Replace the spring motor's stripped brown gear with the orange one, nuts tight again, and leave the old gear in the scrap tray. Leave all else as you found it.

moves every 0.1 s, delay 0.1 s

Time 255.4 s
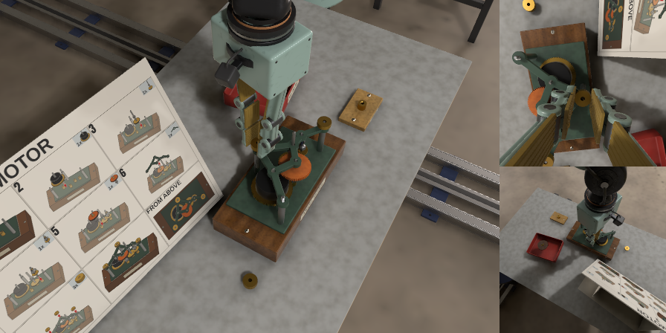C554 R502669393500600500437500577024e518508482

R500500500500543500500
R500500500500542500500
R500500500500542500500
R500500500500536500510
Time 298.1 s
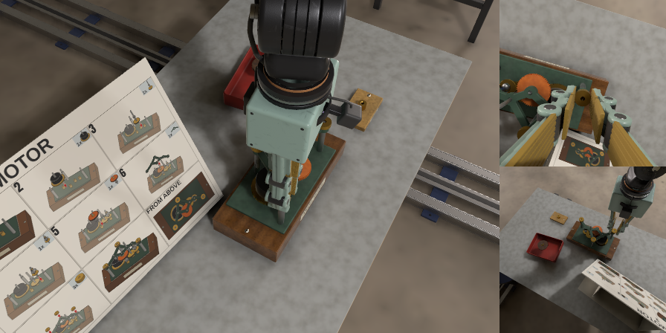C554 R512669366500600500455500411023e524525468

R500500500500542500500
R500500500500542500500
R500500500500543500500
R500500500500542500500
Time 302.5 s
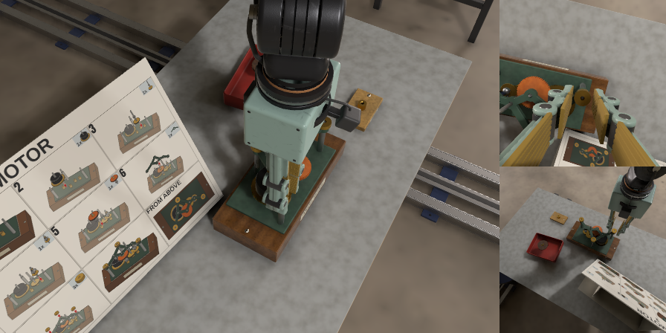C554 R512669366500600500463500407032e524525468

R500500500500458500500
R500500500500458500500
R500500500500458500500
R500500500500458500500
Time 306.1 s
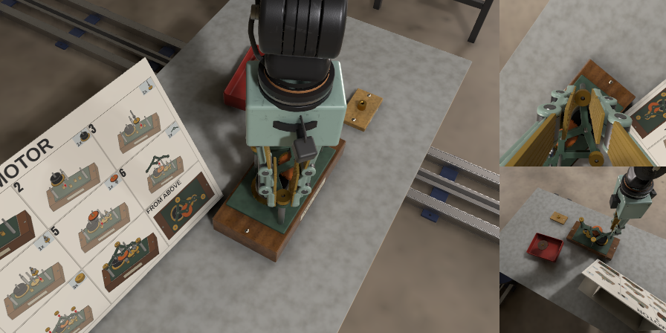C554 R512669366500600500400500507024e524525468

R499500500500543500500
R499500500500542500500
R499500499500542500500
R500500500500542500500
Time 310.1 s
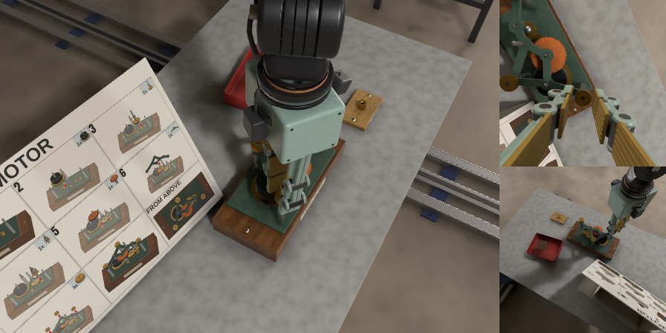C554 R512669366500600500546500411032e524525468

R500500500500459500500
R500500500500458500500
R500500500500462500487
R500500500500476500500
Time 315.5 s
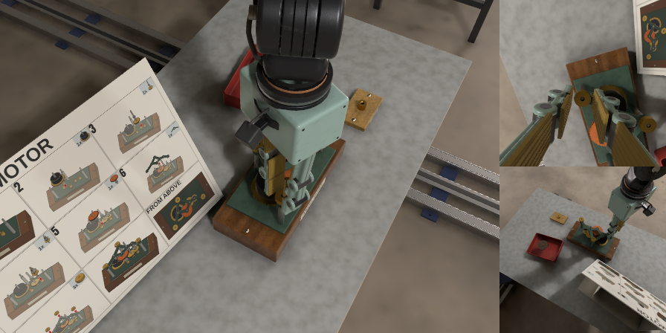C554 R512669366500600500437500577031e523525468

R500500500500458500500
R500500500500458500500
R500500500500458500500
R500500500500459500500
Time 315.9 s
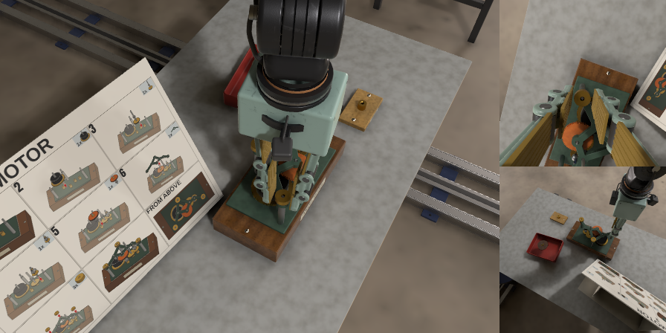C554 R512669366500600500404500526031e524525468

R500500500500459500500
R500500500500458500500
R500500500500458500500
R500500500500458500500
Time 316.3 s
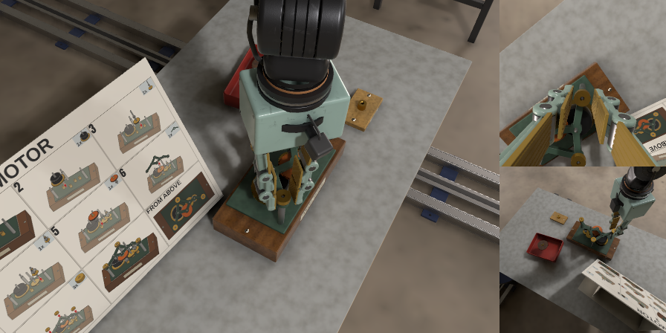C554 R512669366500600500406500466031e524525468

R500500500500458500500
R500501500500458500500
R500500500500458500500
R500500500500459500500
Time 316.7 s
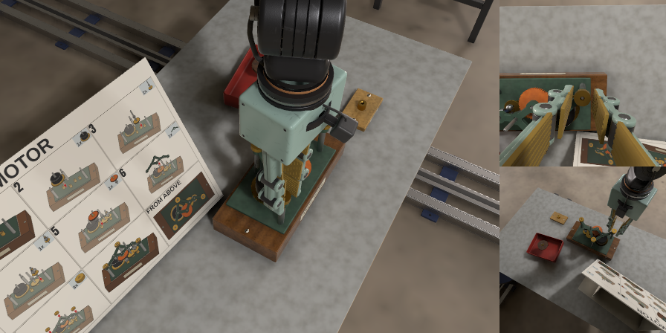C554 R512669366500600500443500418031e524525468

R500500500500459500500
R500500500500458500500
R500500500500458500500
R500500500500458500500
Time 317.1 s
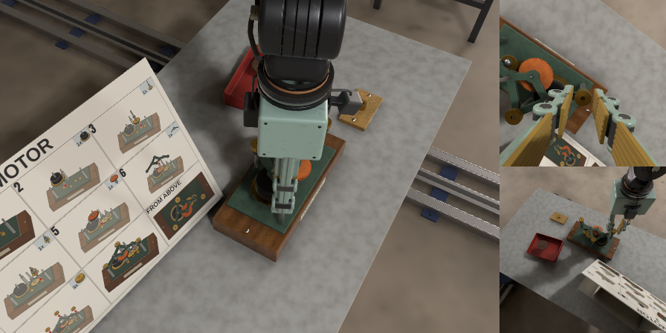C554 R512669366500600500500500400031e524525468

R500500500500458500500
R500500500500458499500
R500500500500458499500
R500500500500458500500
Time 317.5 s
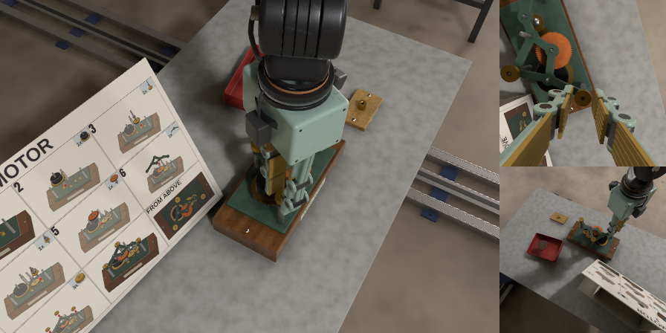C554 R512669366500600500558500418031e524525468

R500500500500459500488
R500500500500468500500
R500500500500483500500
R500500500500494500500
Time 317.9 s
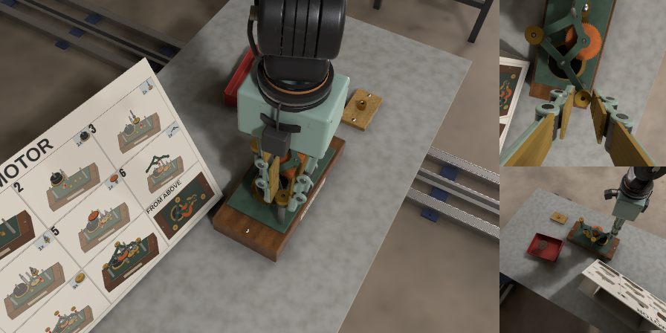C554 R512669366500600500593500462024e524525468

R500500500500499500492
hold
hold
R500500500500517500504
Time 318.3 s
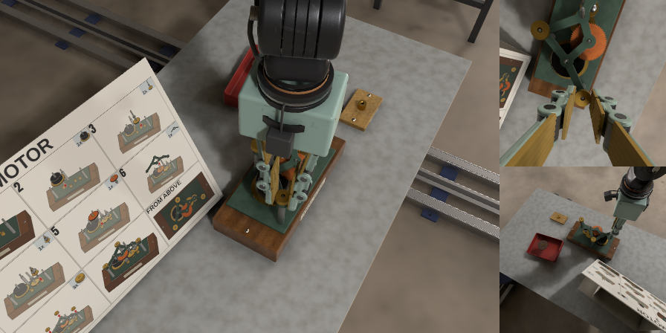C554 R512669366500600500594500467024e524525468

R500500500500534500500
R500500500500542500500
R500500500500542500500
R500500500500542500500
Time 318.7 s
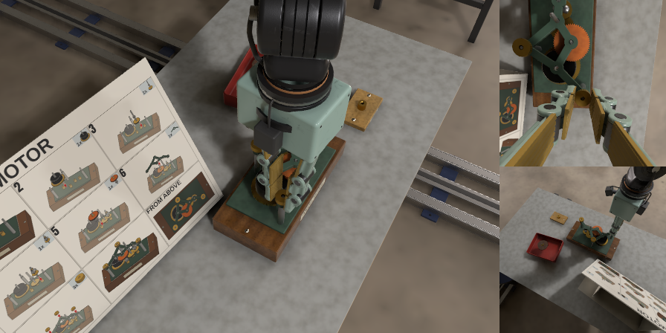C554 R512669366500600500575500433024e524525468

R500500500500542500500
R500500500500543500500
R500500500500542500500
R500500500500542500500
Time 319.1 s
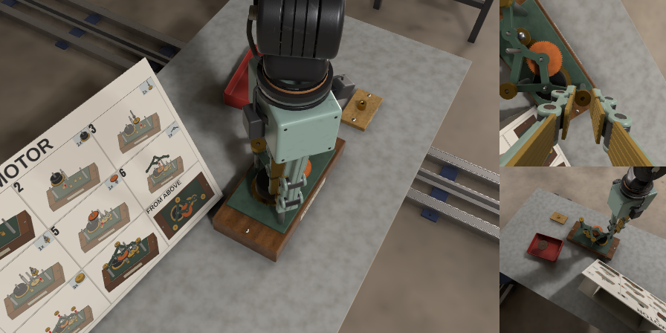C554 R512669366500600500522500402024e523525468

R500500500500542500500
R500500500500542500500
R500500500500542500500
R500500500500542500500
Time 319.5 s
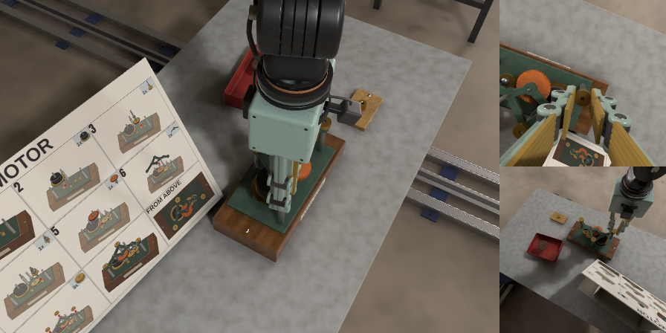C554 R512669366500600500462500408024e523525468

R500500500500543500500
R500500500500542500500
R500500500500542500500
R500500500500542500500
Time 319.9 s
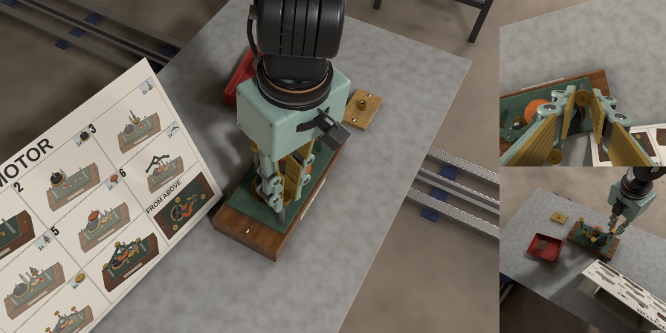C554 R512669366500600500415500447024e524525468

R500500500500543500500
R500500500500542500500
R500500500500542500500
R500500500500542500500
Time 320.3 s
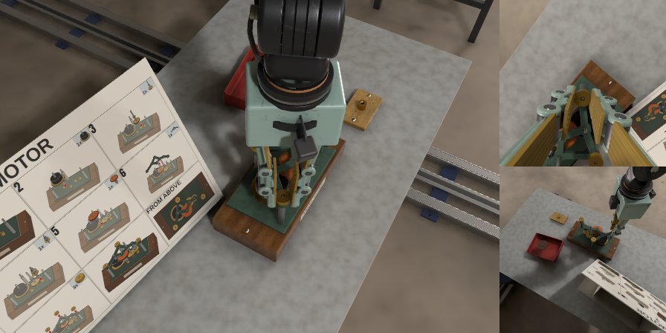C554 R512669366500600500400500506024e524525468

R499500500500542500500
R499500500500542500500
R499500500500543500500
R500500500500542500500
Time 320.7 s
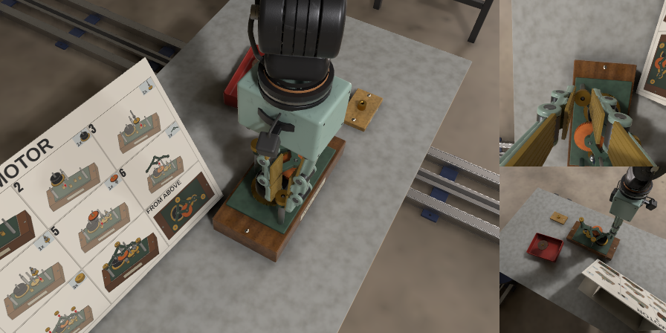C554 R512669366500600500422500563024e524525468

R500500500500542500500
R499500500500542500500
R499500500500543500500
R499500500500542500500
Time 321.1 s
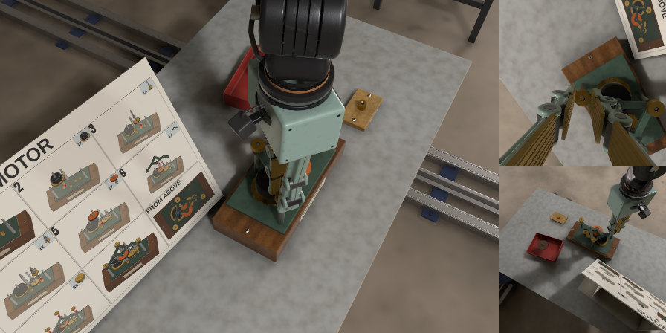C554 R512669366500600500473500596024e524525468

R499500500500536500510
R499500500500520500508
hold
hold
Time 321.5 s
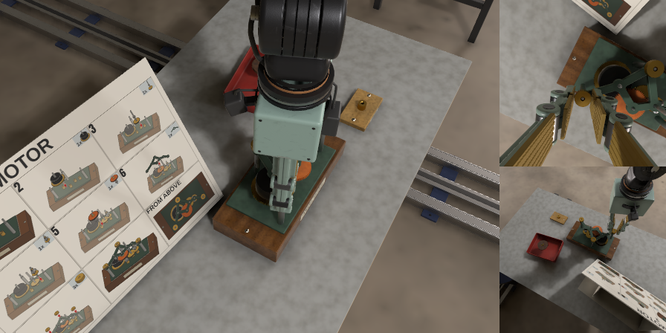C554 R512669366500600500521500598031e524525468

R501500500500493500500
R500500500500478500500
R500500500500464500500
R500500500500458500500
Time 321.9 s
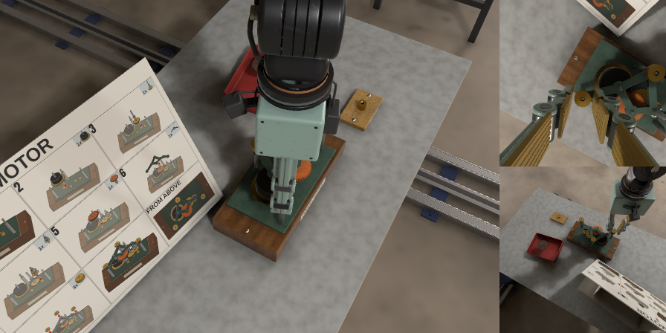C554 R512669366500600500508500600032e524525468

R500500500500458500500
R500500500500458500500
R500500500500458500500
R500500500500458500500
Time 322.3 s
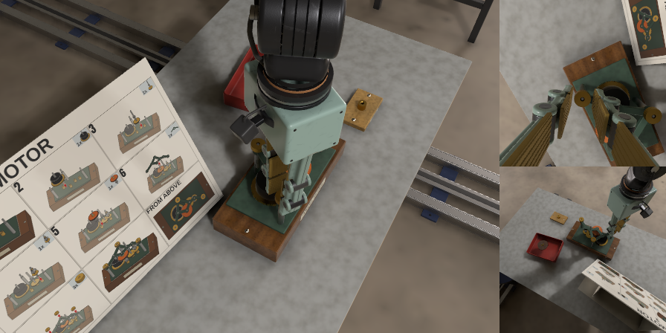C554 R512669366500600500449500586032e524525468

R500500500500458500500
R500500500500458500500
R500500500500458500500
R500500500500459500500
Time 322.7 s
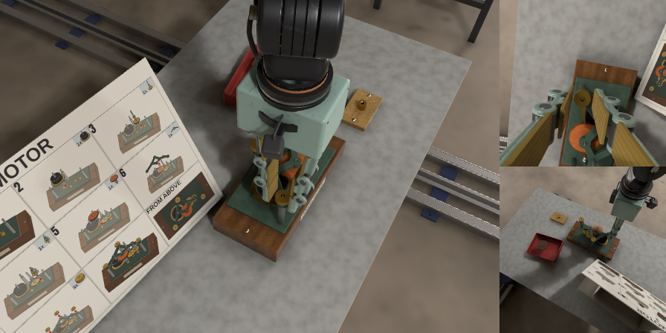C554 R512669366500600500409500541032e523525468

R500500500500459500500
R500500500500458500500
R500500500500458500500
R500500500500458500500
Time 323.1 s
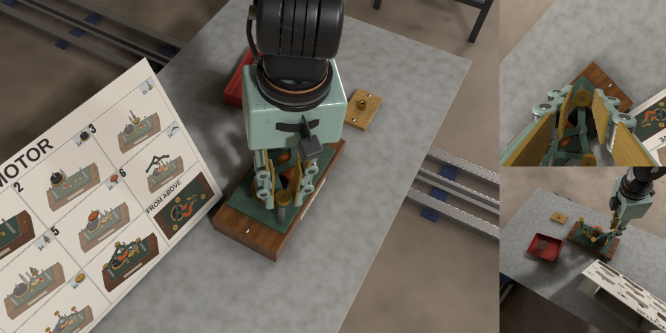C554 R512669366500600500402500481032e523525468

R500500500500458500500
R500500500500458500500
R500500500500458500500
R500500500500459500500
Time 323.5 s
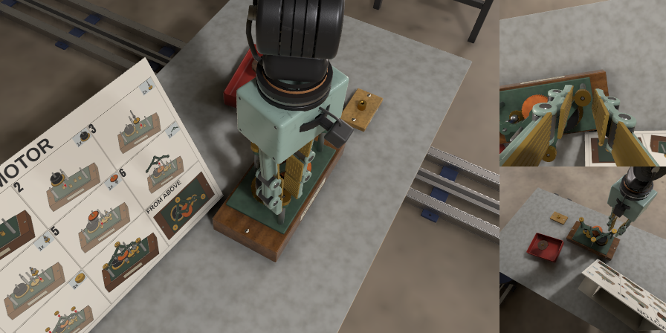C554 R512669366500600500431500428032e523525468

R500500500500459500500
R500500500500458500500
R500500500500458500500
R500500500500458500500
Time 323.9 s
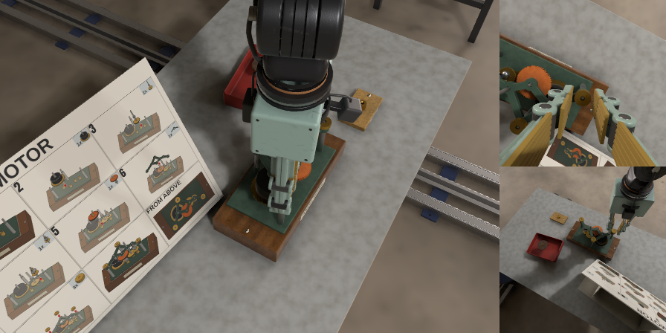C554 R512669366500600500485500401032e523525468

R500500500500458500500
R500500500499458500500
R500500500499459500500
R500500500500459500500
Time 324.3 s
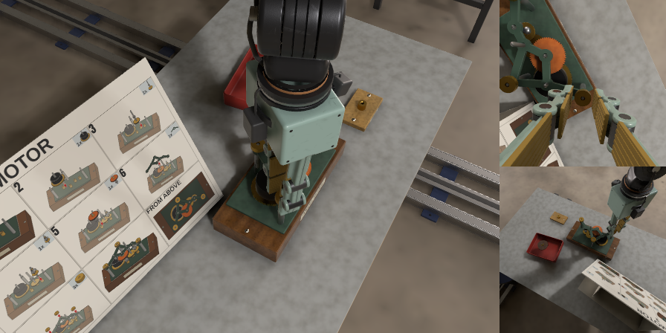C554 R512669366500600500545500411032e524525468

R500500500500458500500
R500500500500458500483
R500500500500468500500
R500500500500483500500
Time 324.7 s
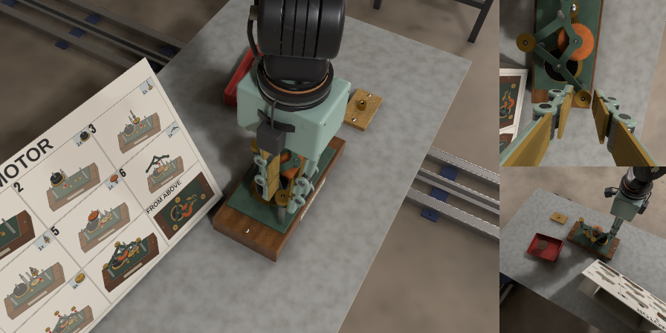C554 R512669366500600500588500453032e524525468

R500500500500494500500
hold
hold
hold
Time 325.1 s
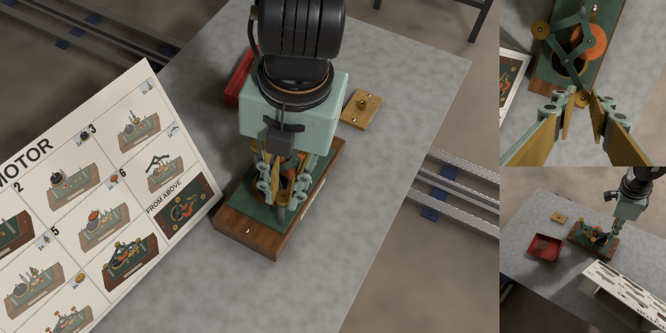C554 R512669366500600500595500467023e524525468

hold
R500500500500517500500
R500500500500534500500
R500500500500542500500
R500500500500542500500
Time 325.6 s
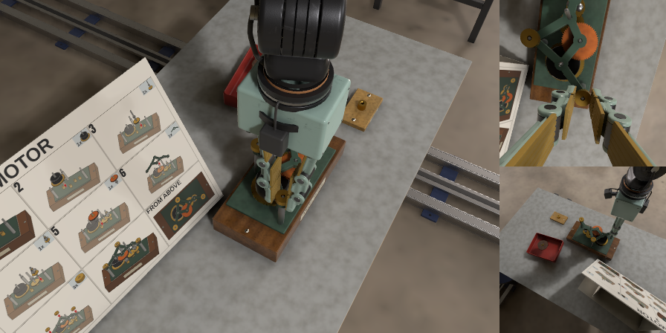C554 R512669366500600500584500446023e524525468

R500500500500542500500
R500500500500542500500
R500500500500541500500
R500500500500541500500
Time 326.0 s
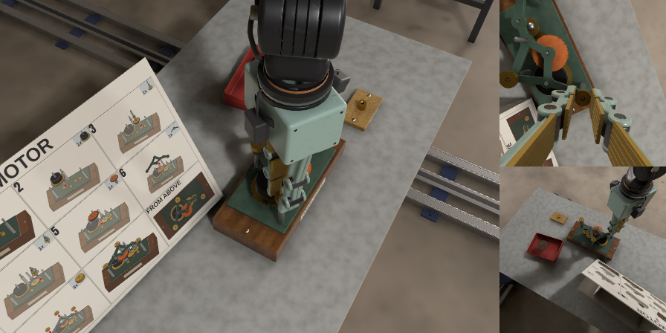C554 R512669366500600500537500407023e524525468

R500500500500542500500
R500500500500542500500
R500500500500542500500
R500500500500541500500
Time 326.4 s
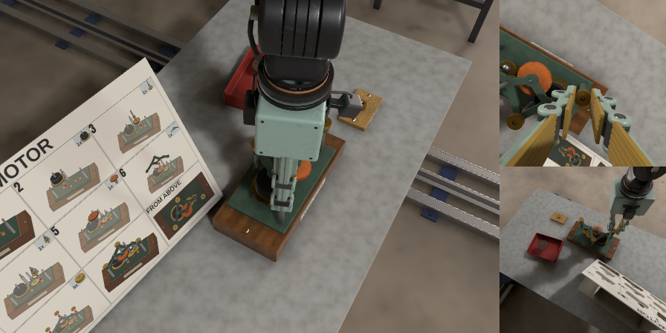C554 R512669366500600500478500403023e524525468

R500500500500541500500
R500500500500542500500
R500500500500542500500
R500500500500541500500
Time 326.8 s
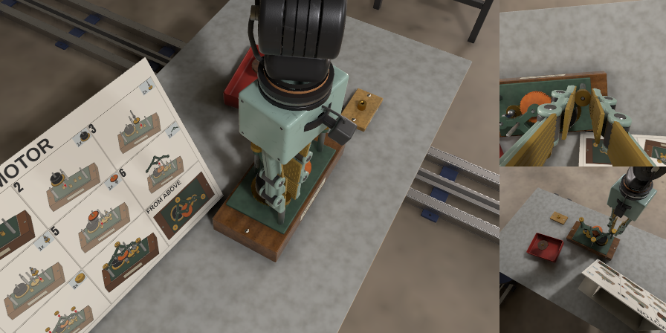C554 R512669366500600500426500433023e524525468

R500500500500541500500
R500500500500542500500
R500500500500542500500
R500500500500542500500
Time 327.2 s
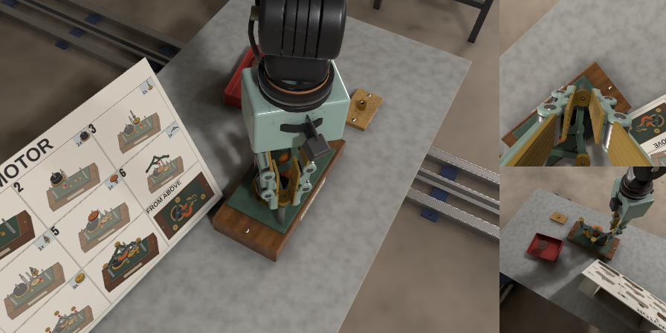C554 R512669366500600500401500487023e524525468

R499500500500542500500
R499500500500541500500
R499500500500541500500
R500500500500542500500
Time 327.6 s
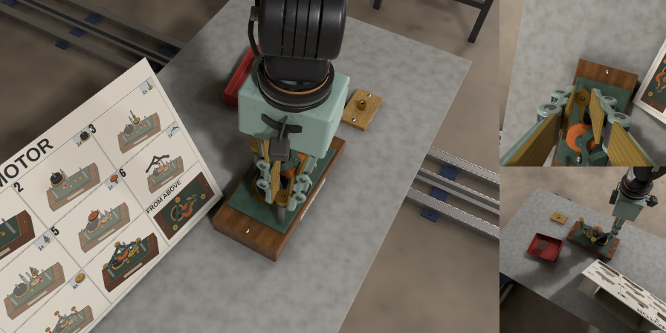C554 R512669366500600500411500546023e524525468

R500500500500542500500
R499500500500542500500
R499500500500542500500
R499500500500542500500
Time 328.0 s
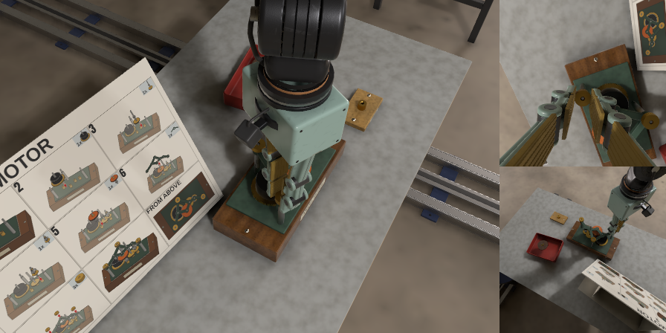C554 R512669366500600500454500589023e524525468

R499500500500541500500
R499500500500541500500
R499500500500542500500
R499500500500542500500
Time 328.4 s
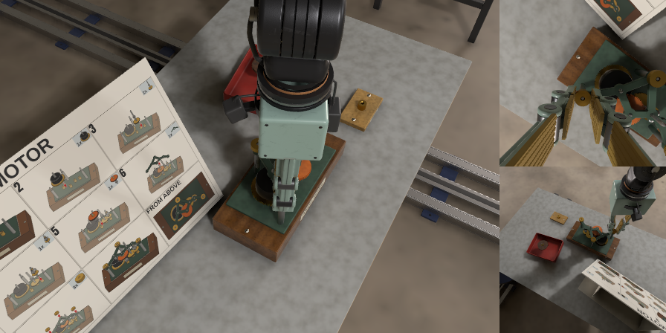C554 R512669366500600500513500599023e524526468

R499500500500542501500
R499500500500542501500
R500500500500543500500
R500500500500543500500
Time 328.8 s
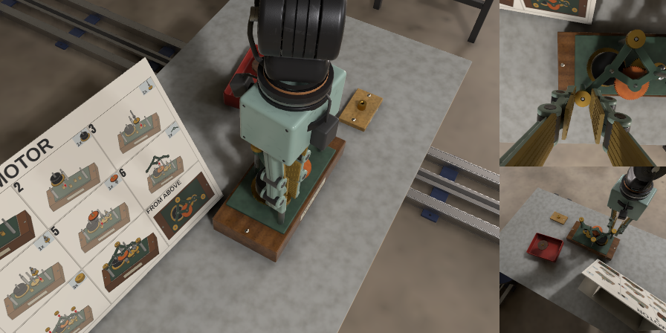C554 R512669366500600500567500574023e524526468

R500500499500533500500
R500500499
hold
R500500500499500500500
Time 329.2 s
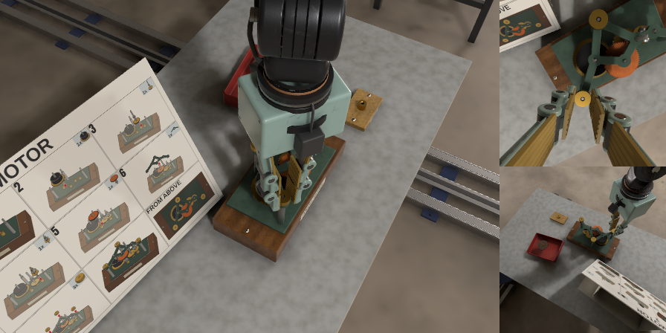C554 R512669366500600501592500538023e524526467

hold
hold
R500500500500500500519
hold
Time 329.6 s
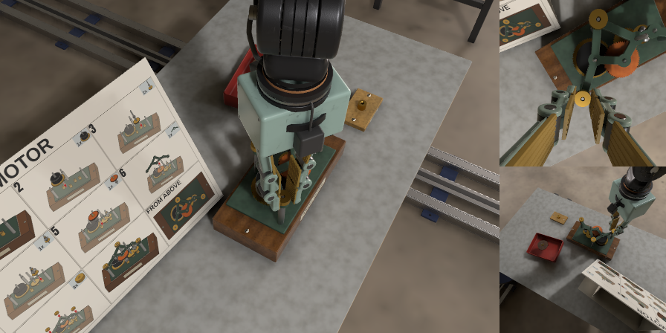C554 R512669366500600500592500538023e523525468

hold
hold
hold
hold
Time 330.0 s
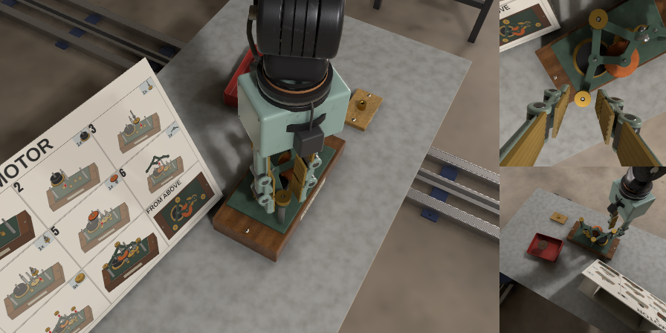C554 R512669366500600500592500538042e523525468

hold
R500496500
R500491500500500500540
R500481500500498500540
R500471501500493500540
R500462504500488500540
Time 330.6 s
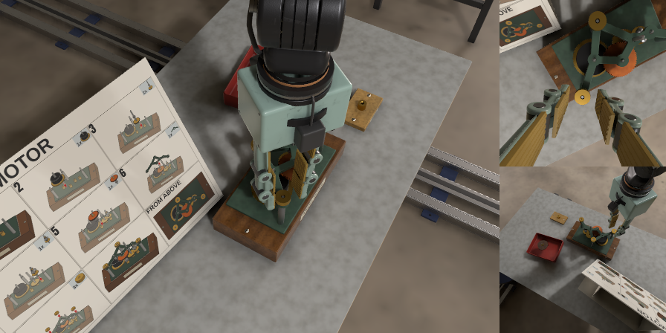C554 R512666366500600500592500539045e524523469

R501458508501485500532
R501458512501483500500
R502458516501482500500
R502460519501482500500
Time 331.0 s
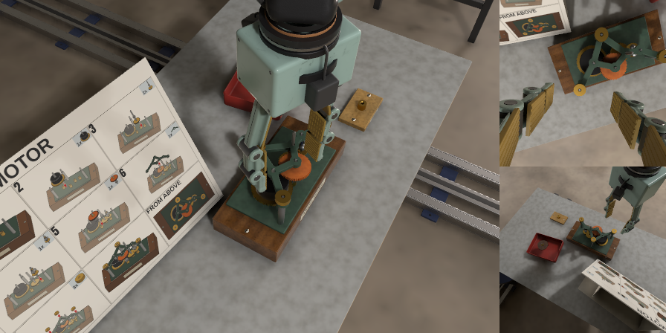C554 R512649369500600499582500557090e524514476

R503463520501483500500
R503472517501487500500
R502480512502491500500
R501491506502495500500
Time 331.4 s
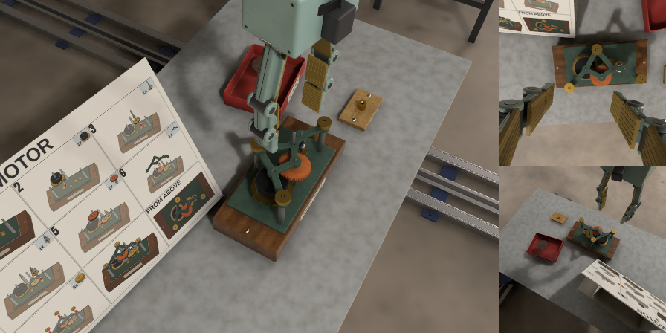C554 R513634377500600498566501575090e526502486

hold
hold
hold
hold
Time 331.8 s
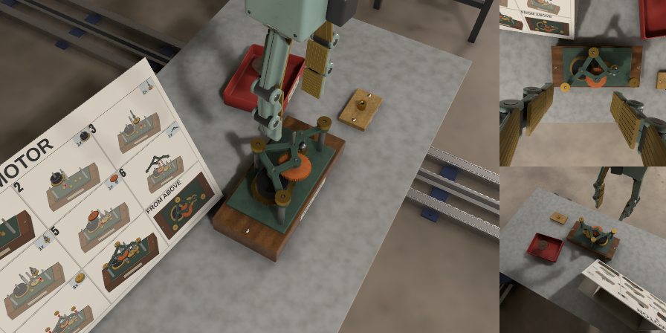C554 R514631379500600499563501578090e526501487

hold
hold
R500500500
hold
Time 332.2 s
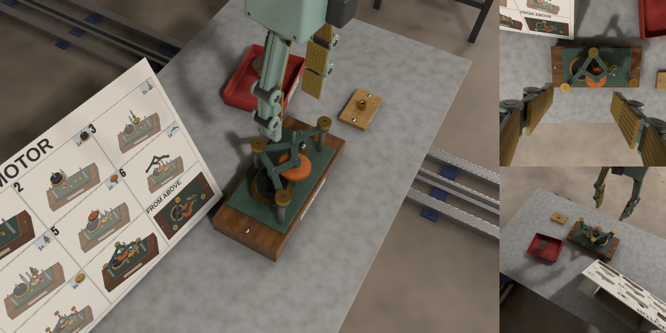C554 R514631379500600500563500578090e526501487

hold
hold
hold
hold
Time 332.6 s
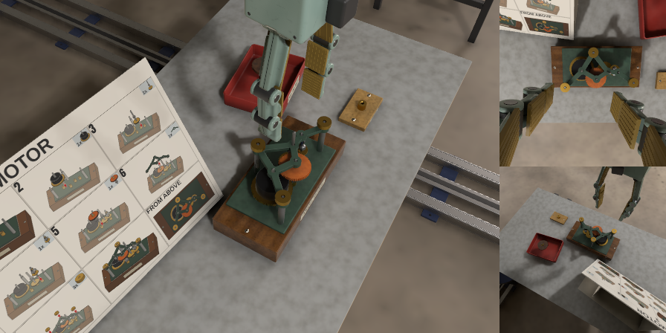C554 R514631379500600500563500578090e526501487

done
